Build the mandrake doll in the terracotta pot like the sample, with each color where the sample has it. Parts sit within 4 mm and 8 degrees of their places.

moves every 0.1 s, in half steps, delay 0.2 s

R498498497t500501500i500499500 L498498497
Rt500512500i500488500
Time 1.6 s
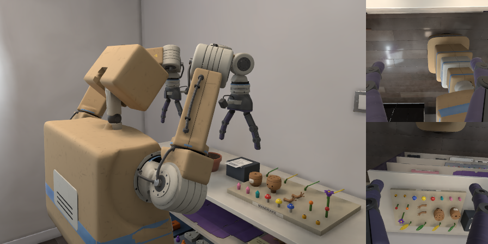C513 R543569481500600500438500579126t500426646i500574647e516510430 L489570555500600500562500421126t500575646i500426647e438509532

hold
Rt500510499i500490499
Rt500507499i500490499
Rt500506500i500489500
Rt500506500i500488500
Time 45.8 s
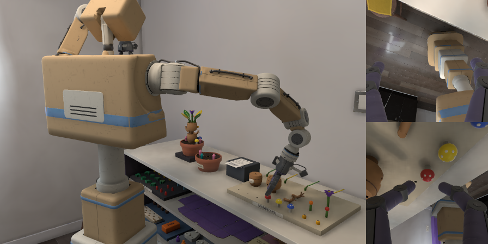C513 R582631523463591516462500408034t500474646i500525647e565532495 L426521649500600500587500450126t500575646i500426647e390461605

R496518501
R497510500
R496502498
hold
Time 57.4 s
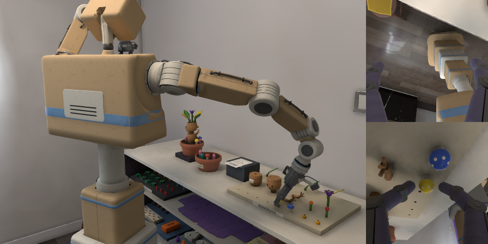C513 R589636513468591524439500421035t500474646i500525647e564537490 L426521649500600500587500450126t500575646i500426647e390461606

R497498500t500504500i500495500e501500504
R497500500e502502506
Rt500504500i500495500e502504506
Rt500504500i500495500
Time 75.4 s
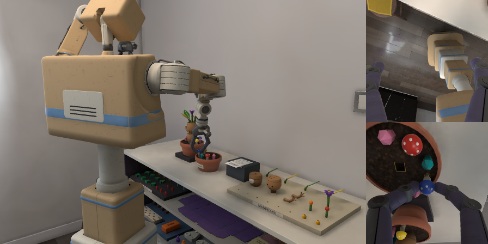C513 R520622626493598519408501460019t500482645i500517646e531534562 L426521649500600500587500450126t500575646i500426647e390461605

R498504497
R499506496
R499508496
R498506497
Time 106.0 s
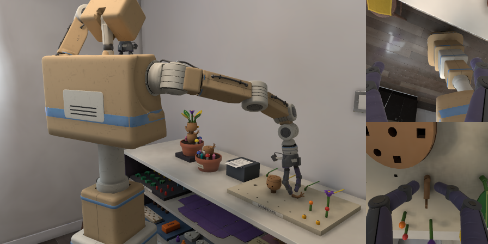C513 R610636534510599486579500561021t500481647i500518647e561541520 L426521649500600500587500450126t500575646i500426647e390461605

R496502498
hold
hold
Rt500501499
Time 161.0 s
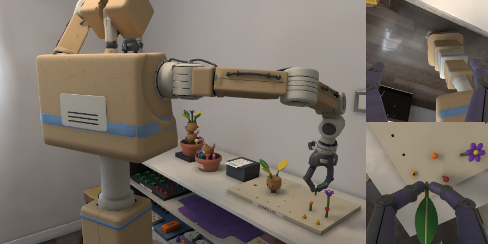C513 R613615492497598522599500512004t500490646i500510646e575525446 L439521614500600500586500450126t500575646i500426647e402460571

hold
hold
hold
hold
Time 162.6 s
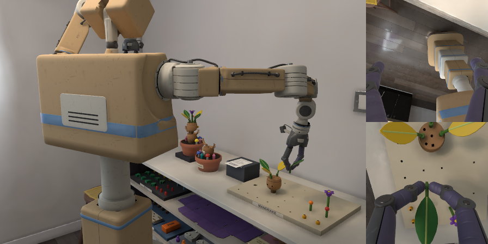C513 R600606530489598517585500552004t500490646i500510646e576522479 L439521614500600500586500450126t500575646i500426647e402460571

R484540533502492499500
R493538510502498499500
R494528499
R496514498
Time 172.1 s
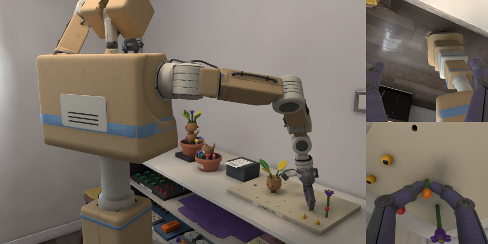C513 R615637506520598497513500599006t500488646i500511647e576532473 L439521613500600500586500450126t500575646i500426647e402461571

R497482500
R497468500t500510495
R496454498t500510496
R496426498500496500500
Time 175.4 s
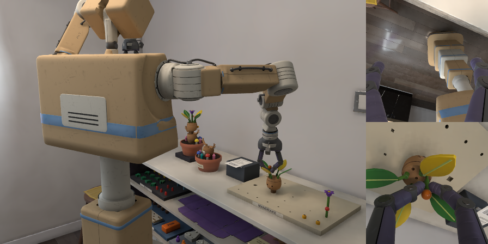C513 R588618546509598518408501539003t500489645i500509646e574521486 L439521613500600500586500450126t500575646i500426647e402461571

R497506500
R496508498
R496506498
hold
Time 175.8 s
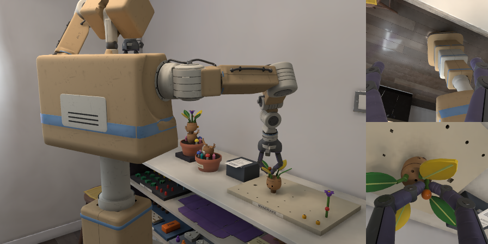C513 R588620546509598518408501539003t500489645i500509646e574523486 L439521613500600500586500450126t500575646i500426647e402461571

hold
Rt500508497i500488495
R499494498t500503499i500495498
Rt500499500i500501500
Rt500497500i500503500
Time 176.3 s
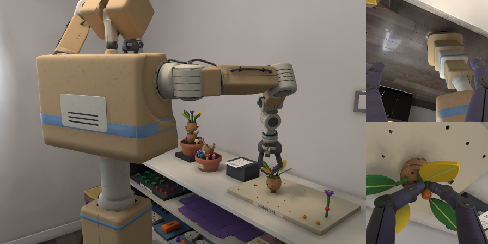C513 R588620546509598518408501539003t500489645i500509646e574523486 L439521613500600500586500450126t500575646i500426647e402461571

Rt500495500i500505500
R496494498t500491500i500509500
R496478498t500494500
R497458500i500505500
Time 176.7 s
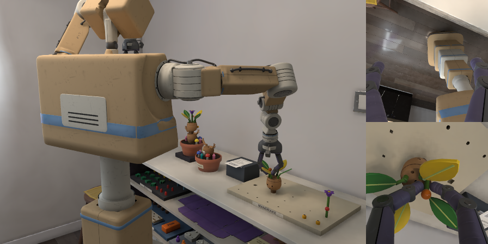C513 R588620546509598518408501539009t500486646i500512646e574523486 L439521613500600500586500450126t500575646i500426647e402461571

R498434497
R501420492500498500500
R518432470498492501500
R536458443498486501500e506472457
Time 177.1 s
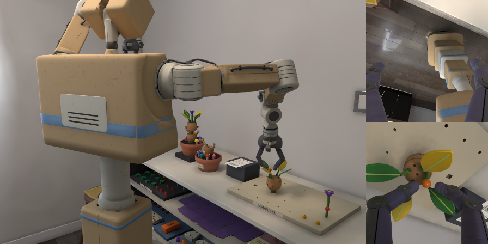C513 R588611545509598519408501539023t500480646i500519646e575517483 L439521613500600500586500450126t500575646i500426647e402461571

R554490418498478501500e509490440
R567512401498470501500
R571526396500468500500
R573530392500466500500e504532446
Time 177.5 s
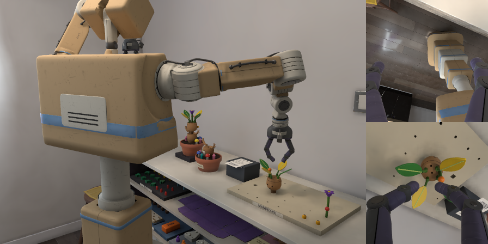C513 R595604535506598519405500530023t500480646i500519646e576513473 L439521613500600500586500450126t500575646i500426647e402461571

R570528394500466500500e502534462
R571532393500466500500
R568536398500470497500
R558542412500474497500
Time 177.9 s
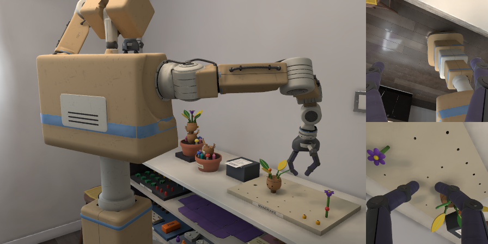C513 R611610513501598520400499507023t500480646i500519646e577519461 L439521613500600500586500450126t500575646i500426647e402461571

R539552438500482497500
R522556465
R507546485500498497500
R499530496
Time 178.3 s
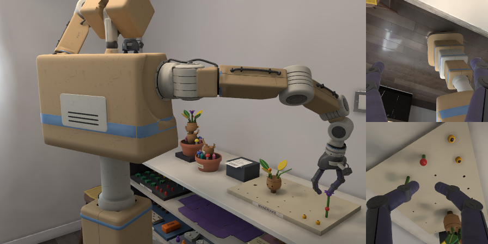C513 R623620495497598521401499488023t500480646i500519646e577526463 L439521613500600500586500450126t500575646i500426647e402461571

R497514500
R494502499500500500500
hold
hold
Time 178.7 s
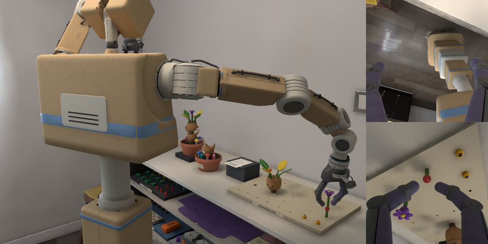C513 R625628493497598521401500487023t500480646i500519646e577531465 L439521613500600500586500450126t500575646i500426647e402461571

R497504500
R497514500
R496524498
R496528498
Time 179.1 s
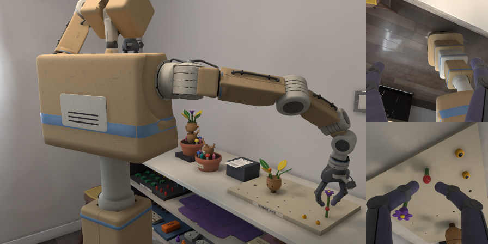C513 R625629493497598521401500487023t500480646i500519646e576533467 L439521613500600500586500450126t500575646i500426647e402461571

R496524498
R496514498
R496504501
hold
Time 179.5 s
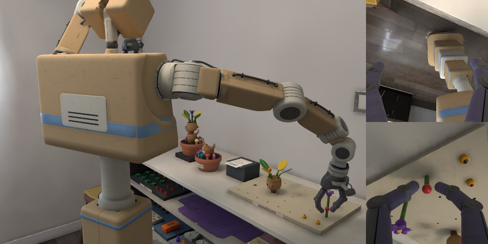C513 R625635493497598521401500487023t500480646i500519646e575538469 L439521613500600500586500450126t500575646i500426647e402461571

hold
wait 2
R496498498t500504500i500495500
R495498496
R495498496t500504500
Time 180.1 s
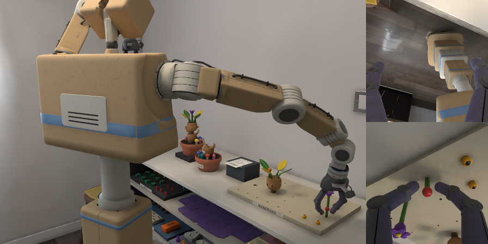C513 R625636493497598521401500487023t500480646i500519646e575539470 L439521613500600500586500450126t500575646i500426647e402461571

Rt500504500i500495500
Rt500504500i500495500
Rt500504500i500495500
Rt500504500i500495500
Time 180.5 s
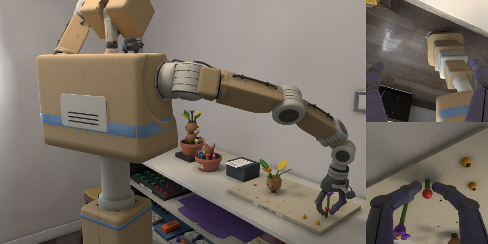C513 R625636493497598521401500487013t500485646i500514646e575539470 L439521613500600500586500450126t500575646i500426647e402461571

Rt500504500i500495500
Rt500502499i500496498
Rt500505497i500490495
R494490499t500509495i500484492
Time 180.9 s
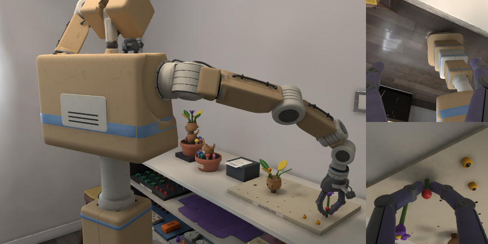C513 R625636493497598521401500487005t500489646i500511647e575539470 L439521613500600500586500450126t500575646i500426647e402461571

R494482499t500510496
R496470498t500510496
R496456501
R490434507499494498500
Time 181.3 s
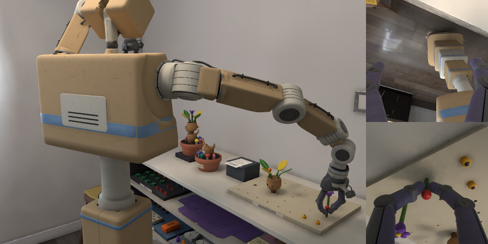C513 R625635493497598521401500487003t500489645i500509646e575538469 L439521613500600500586500450126t500575646i500426647e402461571

R481418518499486498500
R468416538497472500500e503452500
R456426558496458498500e503464518
R447438574494450499500e499468537
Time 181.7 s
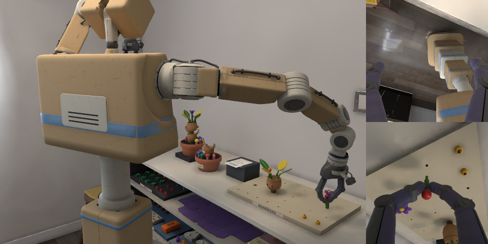C513 R624623495497598520402501482003t500490645i500509646e577528464 L439521613500600500586500450126t500575646i500426647e402461571

R443448579496448501500e498468553
R440454582497448502500e496472559 Le506502501
R438454583498448501500
R437454584498448501500
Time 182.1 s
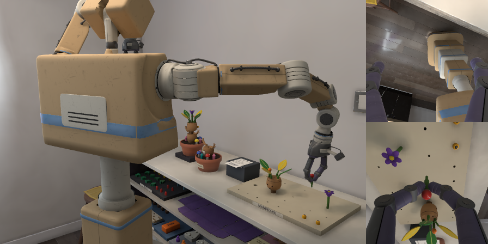C513 R614611509492598516413501451003t500490645i500509646e577520468 L439521614500600500586500450126t500575646i500426647e402461571

R440458582500448503500
R442468578501450502500
R446482573501456502500
R456510558501466502500
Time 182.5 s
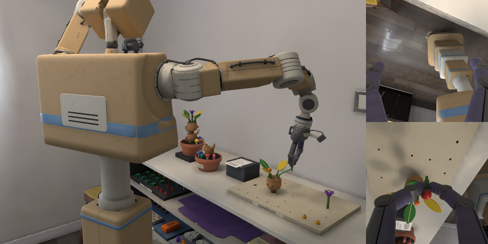C513 R601601529486599510441500420003t500490645i500509646e574513485 L439521614500600500586500450126t500575646i500426647e402461571

R467538540501476502500
R481558521501486502500
R492562506
R496550498
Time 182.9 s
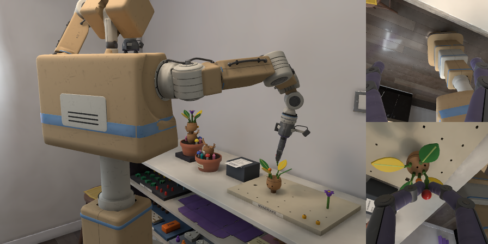C513 R593604539483598507459499409003t500490645i500509646e571515494 L439521614500600500586500450126t500575646i500426647e402460571

R496530498
R496512498
hold
hold
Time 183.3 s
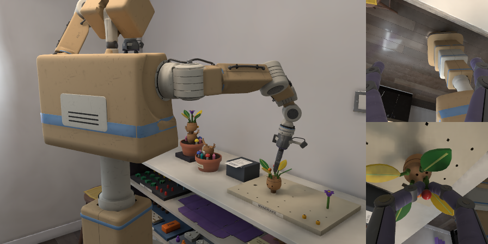C513 R593615540482598507462499408003t500490645i500509646e570522497 L439521613500600500586500450126t500575646i500426647e402460571

hold
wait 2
R495496496
hold
hold
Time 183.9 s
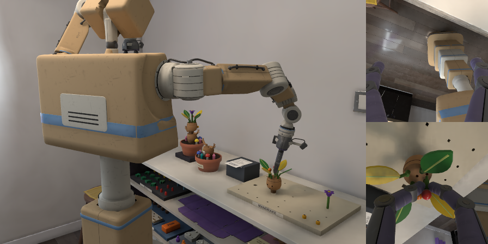C513 R593615540483598507461500408003t500490645i500509646e570523497 L439521613500600500586500450126t500575646i500426647e402460571

hold
R496500498501500502500
R498504497501500504500
R499506498501500504500
R497502500
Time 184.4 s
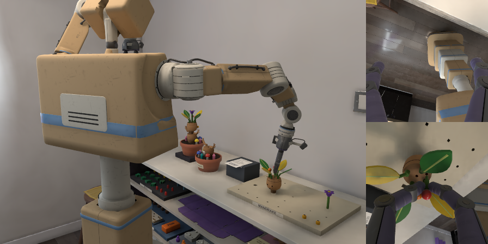C513 R593616540482598507461500408003t500490645i500509646e570523498 L439521613500600500586500450126t500575646i500426647e402460571

R496500498
R495500496
R495500496
R496500498
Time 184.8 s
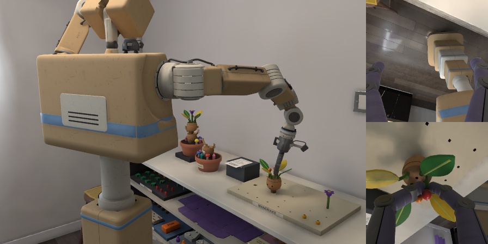C513 R593617540480598508461499408003t500490645i500509646e569525498 L439521614500600500586500450126t500575646i500426647e402460571

R496502498
R496504498
R496506498500500500500
R496506498
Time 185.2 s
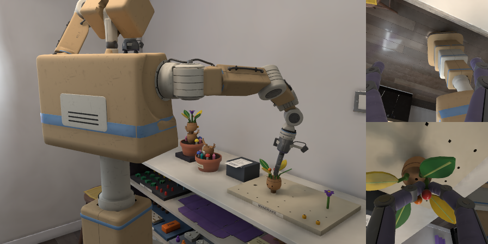C513 R593618540480598507461499408003t500490645i500509646e569526499 L439521613500600500586500450126t500575646i500426647e402460571

R493504497
hold
R496498498
hold
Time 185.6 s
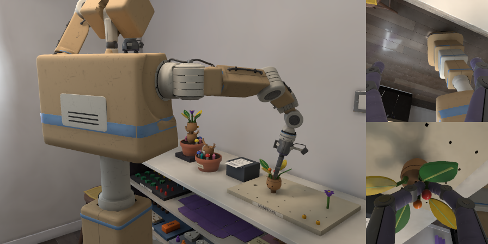C513 R593620540480598507461499408003t500490645i500509646e568527499 L439521614500600500586500450126t500575646i500426647e402460571

hold
hold
R495496496t500505498i500492497
R495494496t500501500i500499500
Rt500498500i500502500
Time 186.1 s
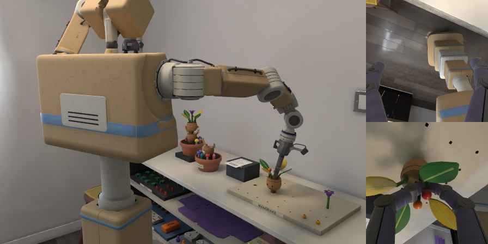C513 R593620540480598507461499408003t500490645i500509646e568527500 L439521613500600500586500450126t500575646i500426647e402460571

Rt500496500i500504500
Rt500489500i500511500
R494492499t500484500i500517500
R494476499t500488500i500513500
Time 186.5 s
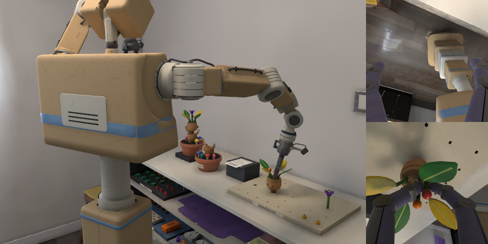C513 R593620540480598507461499408008t500487646i500511647e568527499 L439521613500600500586500450126t500575646i500426647e402460571

R496458498
R498440494500502500500
R504432488500508500500
R525442473500530497500
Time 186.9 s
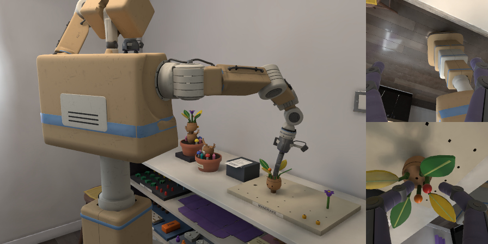C513 R593615540480598508461499408037t500472646i500526647e570522497 L439521614500600500586500450126t500575646i500426647e402460571

R548466454501556494500
R563486441504578492500
R570498436508590494500
R571504435512594496500
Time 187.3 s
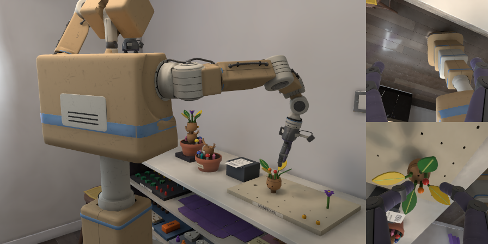C513 R599605535484598512443501418038t500472646i500527647e573517489 L439521614500600500586500450126t500575646i500426647e402460571

R571506438514592500500
R569508439518592502500
R568510437521592505500
R563514443522582507500
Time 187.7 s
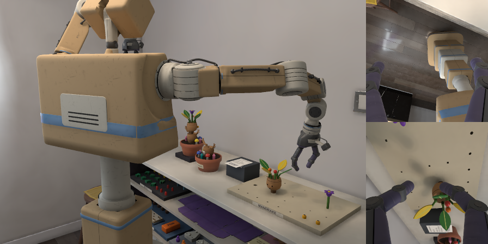C513 R617607521501596527403507479038t500472646i500527647e577522465 L439521613500600500586500450126t500575646i500426647e402461571

R553522453521564505500
R536538467514542502500
R521550478508522501500
R507544493
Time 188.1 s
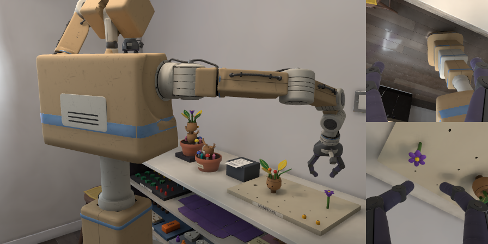C513 R629610511513593536404502529038t500472646i500527647e577526457 L439521613500600500586500450126t500575646i500426647e402461571

R499530498
R494514499
hold
hold
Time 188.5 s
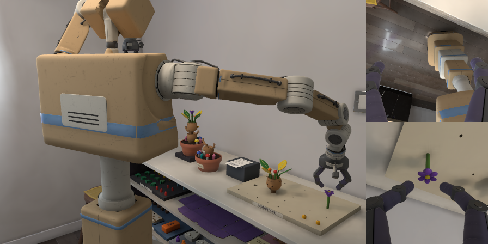C513 R633620509515591538408500538038t500472646i500527647e576531458 L439521614500600500586500450126t500575646i500426647e402461571

hold
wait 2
R497496502
hold
hold
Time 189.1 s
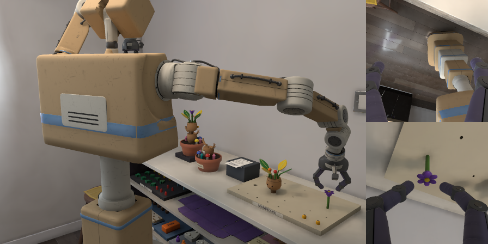C513 R633621509516591538407500538038t500472646i500527647e576531458 L439521613500600500586500450126t500575646i500426647e402461571

R497494500
hold
hold
R496506498
